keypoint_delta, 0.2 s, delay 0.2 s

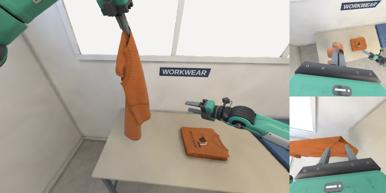R 250 347 422, -64 31 71, 51 86 8, 50. L -79 -4 500, 25 85 46, 90 -3 -43, 2. Base. Head -2 33. Camera 884, 0 55 83, 100 0 0

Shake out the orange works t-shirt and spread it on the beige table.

R488537493513490516483503486 L503496500492500505498505492
